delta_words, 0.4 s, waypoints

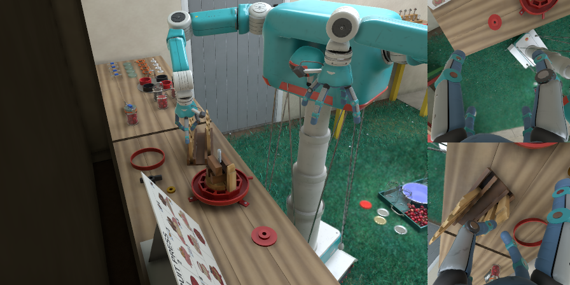R -123 685 1199, 1 99 15, -100 1 -3, 14, tips 0 -14 123, 96 0 109, 0 14 123, -95 0 110. L 281 420 805, 0 100 -1, -71 0 71, 126, tips 0 73 123, 73 0 123, 0 -73 123, -73 0 123. Base. Camera 1664, -2 53 85, 100 3 0

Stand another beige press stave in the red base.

R down 10 tipaway 0 open 2t500499500i500500500m500502500r498500498 L right 0 B500500500
